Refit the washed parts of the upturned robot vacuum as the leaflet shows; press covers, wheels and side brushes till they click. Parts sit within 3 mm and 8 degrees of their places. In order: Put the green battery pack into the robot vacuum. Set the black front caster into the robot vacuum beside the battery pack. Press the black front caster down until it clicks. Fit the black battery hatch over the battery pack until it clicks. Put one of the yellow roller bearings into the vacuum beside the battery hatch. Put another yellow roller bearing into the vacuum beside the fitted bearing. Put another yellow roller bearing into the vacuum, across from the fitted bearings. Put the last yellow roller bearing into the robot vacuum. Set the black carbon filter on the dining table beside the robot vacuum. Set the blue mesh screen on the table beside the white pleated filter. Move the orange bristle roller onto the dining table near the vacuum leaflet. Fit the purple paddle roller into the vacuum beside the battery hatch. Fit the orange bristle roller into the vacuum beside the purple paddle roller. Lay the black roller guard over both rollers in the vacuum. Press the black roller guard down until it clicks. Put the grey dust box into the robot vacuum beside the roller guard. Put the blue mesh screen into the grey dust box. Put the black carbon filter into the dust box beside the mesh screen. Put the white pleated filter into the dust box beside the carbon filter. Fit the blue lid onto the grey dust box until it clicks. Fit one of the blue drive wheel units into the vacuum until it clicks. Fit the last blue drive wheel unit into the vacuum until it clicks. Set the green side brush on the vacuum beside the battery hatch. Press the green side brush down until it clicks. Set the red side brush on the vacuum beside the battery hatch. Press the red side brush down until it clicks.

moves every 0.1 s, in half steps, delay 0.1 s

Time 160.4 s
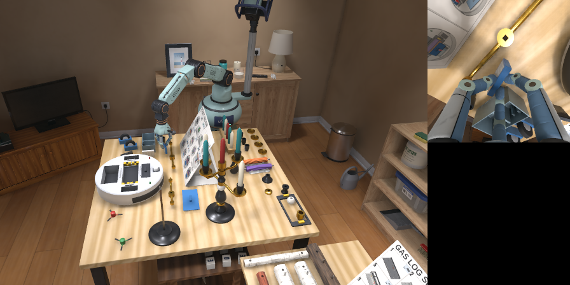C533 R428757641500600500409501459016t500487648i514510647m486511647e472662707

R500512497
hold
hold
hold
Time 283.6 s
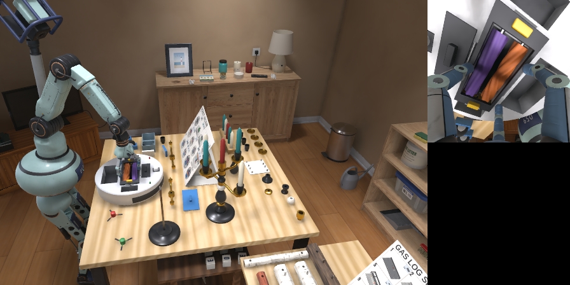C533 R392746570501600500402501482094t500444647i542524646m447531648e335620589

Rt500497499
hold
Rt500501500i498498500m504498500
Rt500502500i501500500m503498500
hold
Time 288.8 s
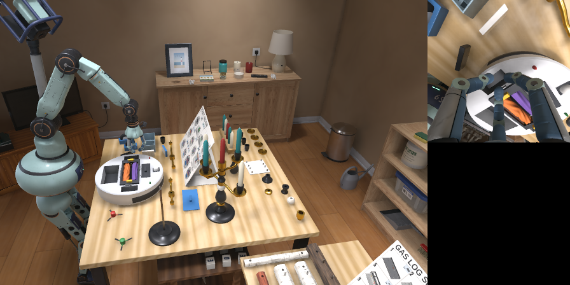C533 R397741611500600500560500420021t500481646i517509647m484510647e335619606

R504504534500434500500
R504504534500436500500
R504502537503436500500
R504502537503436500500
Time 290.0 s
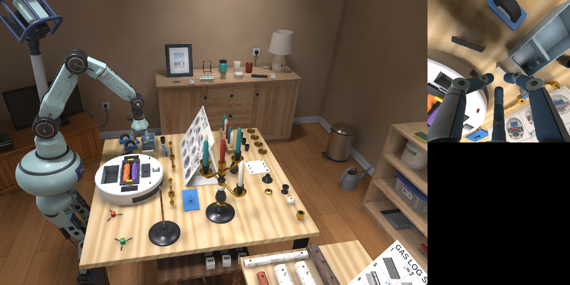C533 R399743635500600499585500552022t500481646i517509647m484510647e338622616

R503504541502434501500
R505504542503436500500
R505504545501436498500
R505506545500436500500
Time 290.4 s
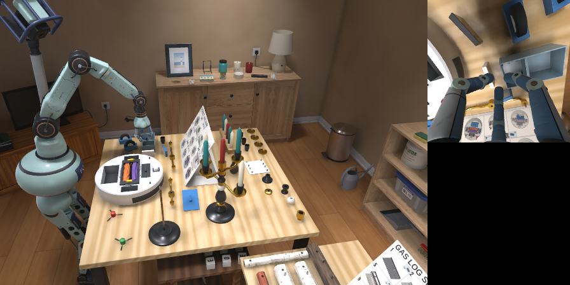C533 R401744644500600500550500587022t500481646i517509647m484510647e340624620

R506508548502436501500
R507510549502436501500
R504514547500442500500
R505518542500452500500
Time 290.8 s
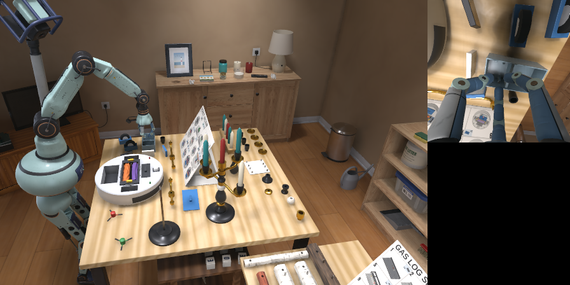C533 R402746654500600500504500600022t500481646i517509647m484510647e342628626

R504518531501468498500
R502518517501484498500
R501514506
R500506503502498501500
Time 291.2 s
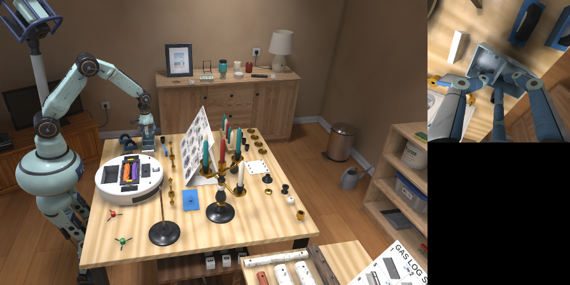C533 R402750660501600500483501599022t500481646i517509647m484510647e344631629

hold
hold
hold
R502522504
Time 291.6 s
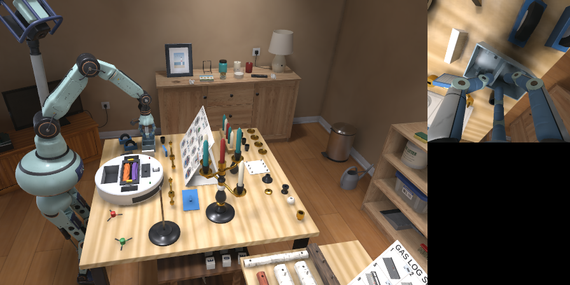C533 R402750660500600500483500598022t500481646i517509647m484510647e345631629

R503542505
R502544504
R500532503
R500518500
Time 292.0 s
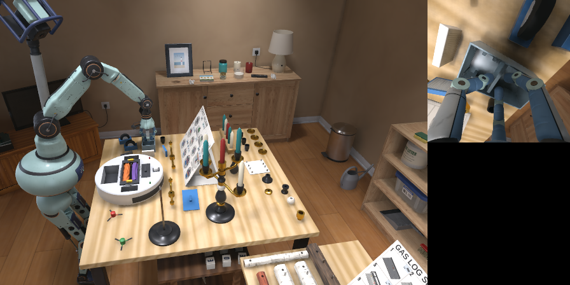C533 R403758661500600500483500598021t500481646i516509647m485510647e348635631

hold
Rm497500500
hold
Rt500509500i494496500m504495501
Rt500511500i493495500m506493500
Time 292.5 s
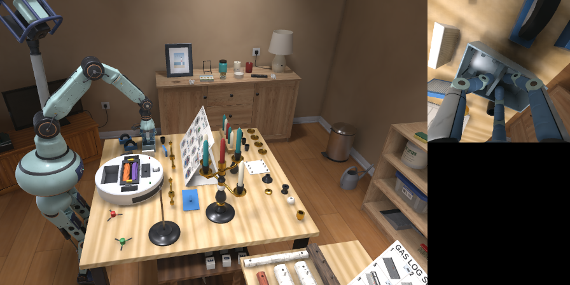C533 R403759661500600500483500598017t500483647i514509646m487509646e349635631

Ri494494500m505492500
Rt500510499i494495499m506494499
Rt500514496i494494498m507494498
Rt500517494i493493497m507493497
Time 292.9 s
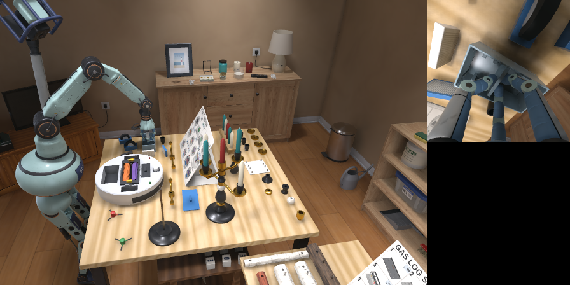C533 R403759661500600500483500598008t500489649i510507648m489507648e349635631

Rt500519491i494492495m507492495
Rt500520488i496490495m505492495
Rt500518488i499490496m502491496
hold
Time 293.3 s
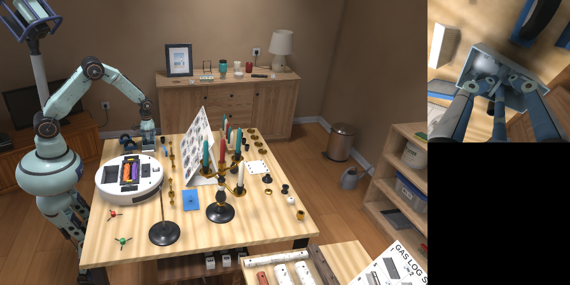C533 R403759661500600500483500598008t500492648i510509648m490509648e349635631

hold
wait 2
R500482500
R499458502
R499430502
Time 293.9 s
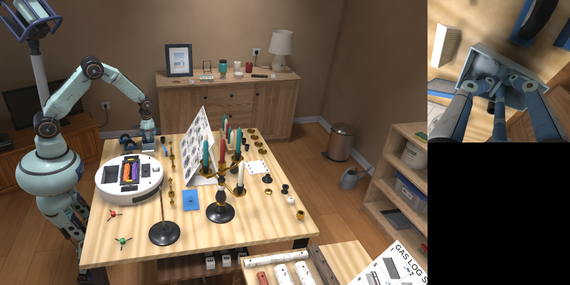C533 R403755661500600500483500598008t500492647i510509648m490509648e347633630

R498412496
R493406479
R487416459
R479442433
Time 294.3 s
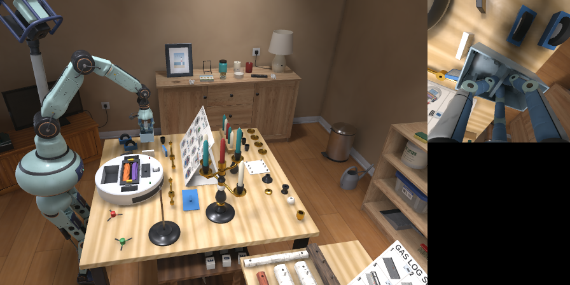C533 R401736657501600500483500598008t500492647i510509648m490509648e338624624

R471466414502500501500
R469484404
R467492400
R468498401
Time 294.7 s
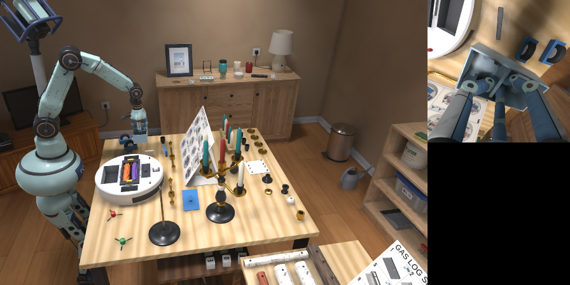C533 R395731636500600502483498598008t500492647i510509648m490509648e329616613

R467500403500500503500
R467500403
R468500401500498500500
R468500401
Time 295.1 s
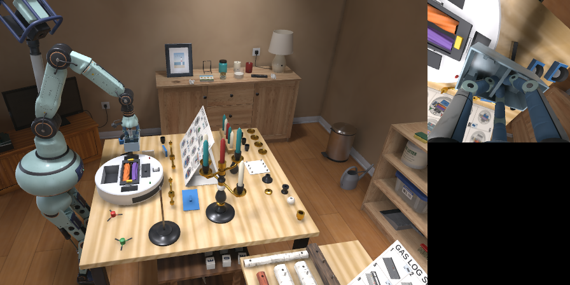C533 R388731615500600503482497598008t500492647i510509648m490509648e322613605

R467500403499500502500
R467500403500500503500
R468500401
R468500401
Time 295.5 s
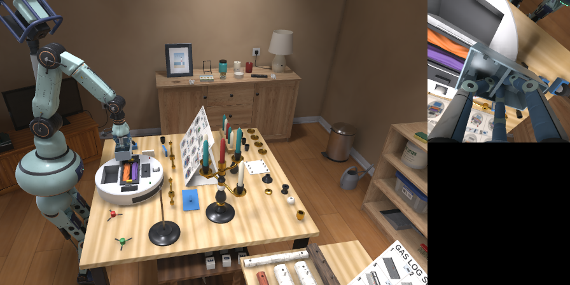C533 R381731593499600504482496598008t500492647i510509648m490509648e317611599

R468500401500500500500
R469504404
R469508407
R475516422
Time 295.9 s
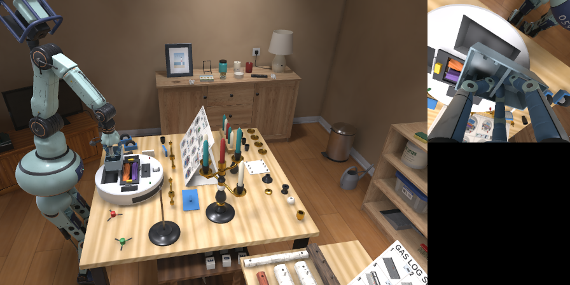C533 R374732573500600505482495598008t500492647i510509648m490509648e315610594

R481524440
R490524467
R496518486
R499510494
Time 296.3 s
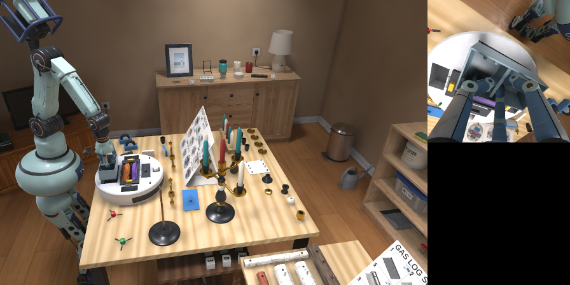C533 R371737564499600504482496598008t500492647i510509648m490509648e318612590

R500504497
hold
hold
hold
R503506500503500502500
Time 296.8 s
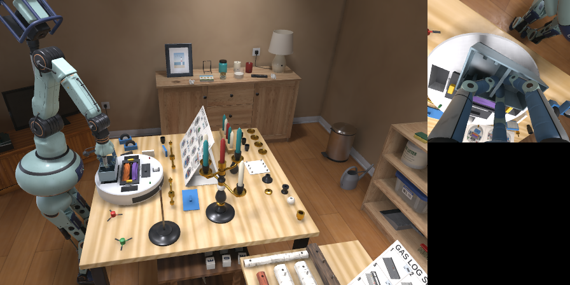C533 R371737564499600504482496598008t500492647i510509648m490509648e319612590

R504510498506500502500
R504512498
R501508498503502500500
R500508500
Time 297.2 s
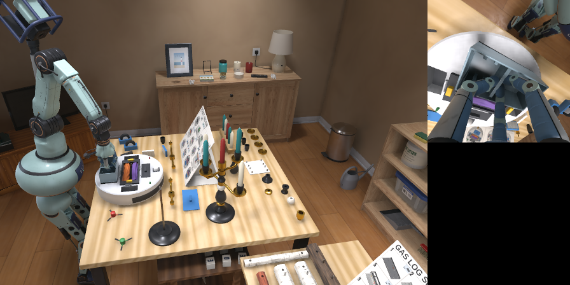C533 R372739563498600506482493598008t500492647i510509648m490509648e321613588

R500510500
R500510500
R500506500
R500502500
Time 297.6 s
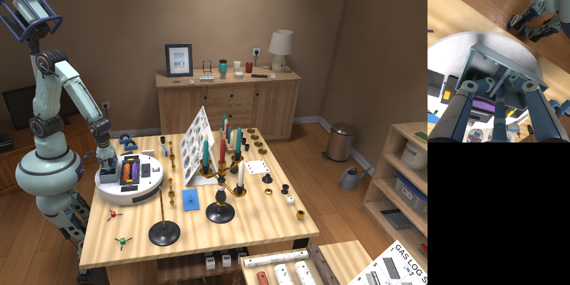C533 R371741563498600507483493598008t500492647i510509648m490509648e323614587

hold
hold
R500510500
R500520500
R500524500
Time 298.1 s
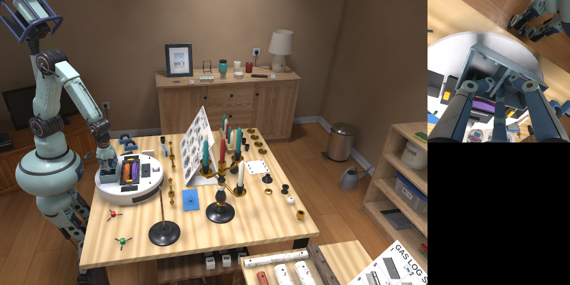C533 R371743563498600507483493598008t500492647i510509648m490509648e324615586

R500526500
R500524500
R500524500
R500524500
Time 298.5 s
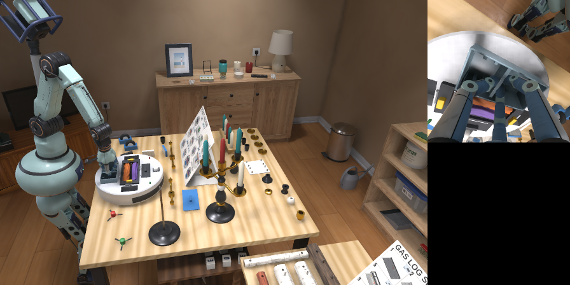C533 R372749563498600507483493598008t500492647i510509648m490509648e328617584

R500526500
R500522500
R500514500
R500508500
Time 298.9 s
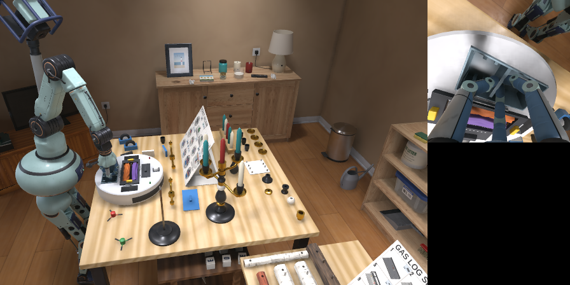C533 R372754563498600507483493598008t500492647i510509648m490509648e332619583

R500502500
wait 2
Rt500500499i500498500m500498500
Rt500499500i499500500m501500500
R500502503t500498500i502501500m498501500
R499502504t500497500i504502500m496502500
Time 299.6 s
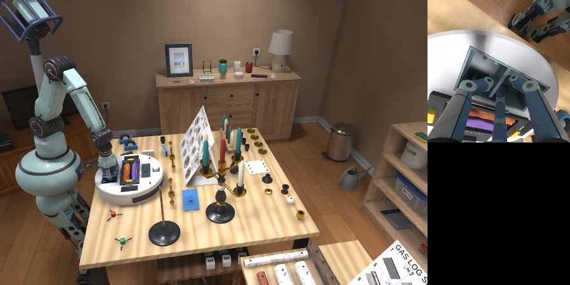C533 R372754564498600507483493598011t500489647i511510648m490510648e332619583

Rt500491499i509503499m491503499
Rt500490499i506501499m494501499
Rt500493499i503499499m496499499
Rt500498500
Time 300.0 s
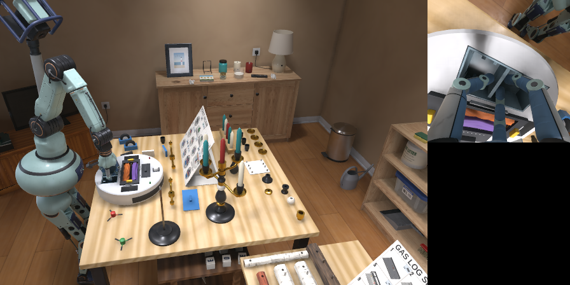C533 R371754564498600507483493598021t500480646i514511646m487511646e332619583

R500496500t500495500i509502501m489502501
R501478498t500494500i513503501m486503501
R505458504t500494500i513504501m485504501
R519446525500510500500i505502500m494502500
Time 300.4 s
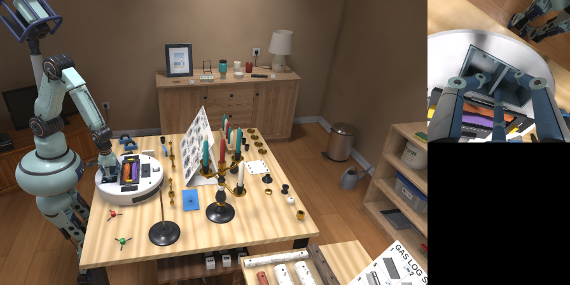C533 R372750564498600507483493598038t500474646i525513647m475513646e328617585

R536446551499522502500i500501500m501501500
R550462572499538502500i497500500
R559480584497552500500
R560490585497560500500
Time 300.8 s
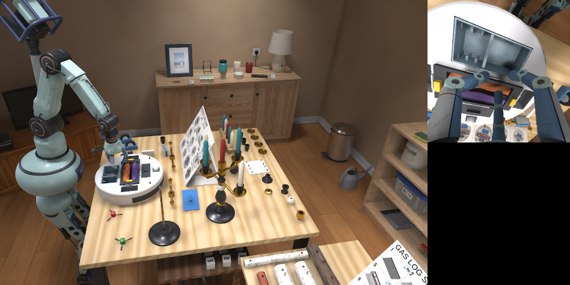C533 R382741579500600505510495599039t500473646i524514647m476514646e326614593

R560492583497564500500
R558494581497566500500
R558494579497566500500
R561498578497566500500
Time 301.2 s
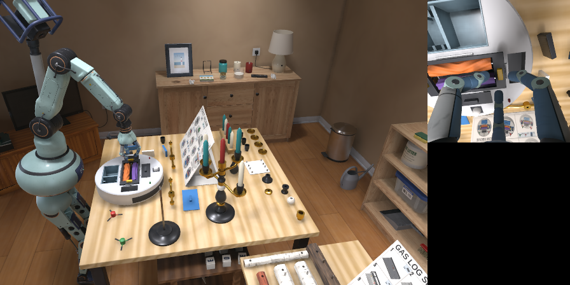C533 R395739596501600502555498583039t500473646i523514647m476514646e331617599

R565504579499566502500
R569512580499562502500
R571516581499554502500
R571522581499538502500
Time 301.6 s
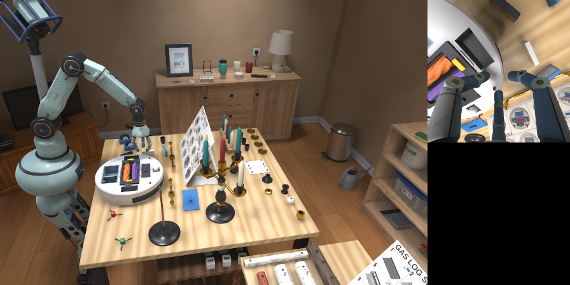C533 R409741614500600500586500550039t500473646i523514647m476514646e342624607

R570526583500520500500
R567530583501508498500
R564530581
R555530569
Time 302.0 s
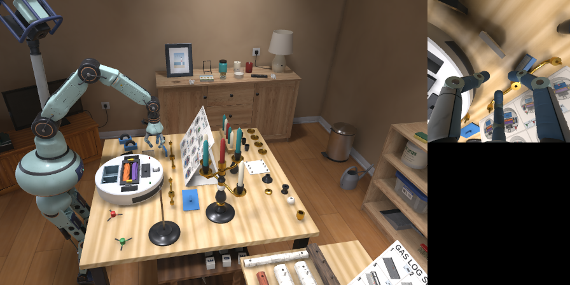C533 R424747632499600500591501542039t500473646i523514647m476514646e354636616

R544528555
R528522535
R515516520
R507510508
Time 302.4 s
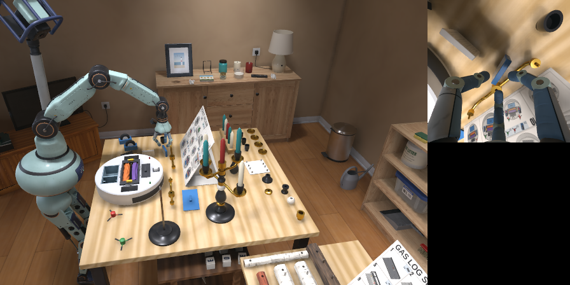C533 R431751641499600500591501542039t500473646i523514647m476514646e360643621

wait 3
R500500500
hold
hold
R500518500
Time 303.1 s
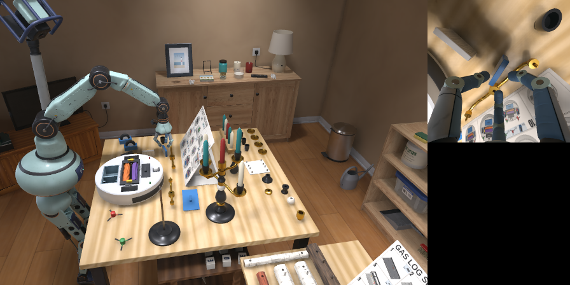C533 R431752641500600500591500542039t500473646i523514647m476514646e360644621

R500534500
R502536501
R502526501
R499514502
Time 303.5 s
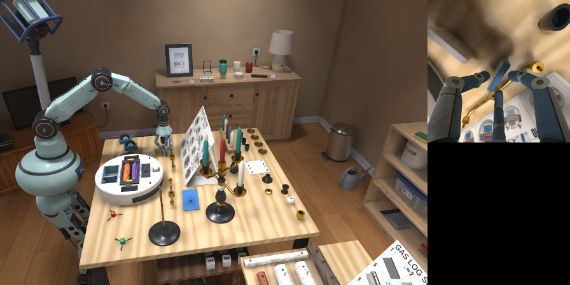C533 R431758641500600500591500542039t500473646i523514647m476514646e363647621

hold
R500500500
hold
Rt500508501i495497501m505497501
Rt500506502i496497501
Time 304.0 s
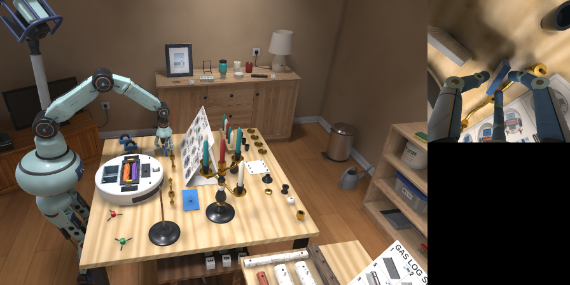C533 R431759641500600500591500542037t500474647i523514647m477513647e363647622

Rt500506502i495497501
Rt500507500i494496499m506497500
Rt500509499i494496499m506496499
Rt500509498i495497499
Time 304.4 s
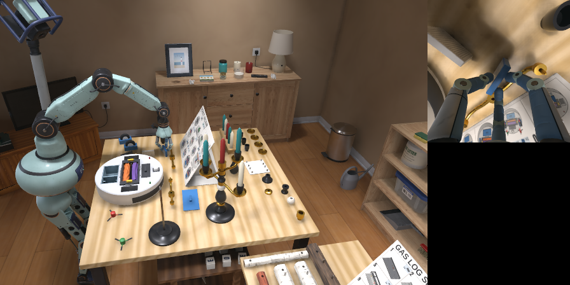C533 R431759641500600500591500542021t500483648i516510647m483510647e363647622

Rt500511498i496497499m505497499
Rt500512497i494496498m507495498
Rt500513496i493493497m507494498
Rt500516492i493491496m507491496
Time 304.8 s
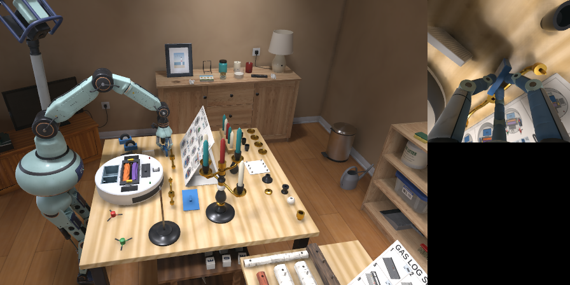C533 R431759641500600500591500542016t500488649i514511648m486511648e363647621

Rt500516491i493488495m507488495
Ri494487495m505487495
hold
R500496500
R500480500500498500500
R497460495500494500500
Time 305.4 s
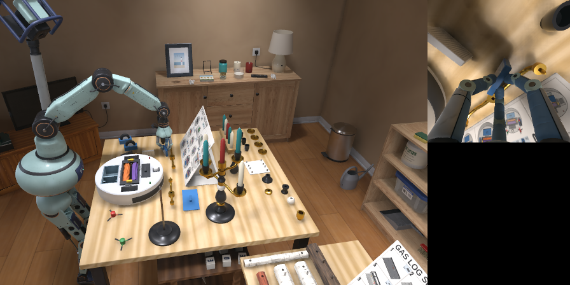C533 R431757641500600500590500543016t500487648i514510648m486510648e362646621

R478444473500484500500
R460436448500472500500
R446440430500464500500
R440448425499460502500
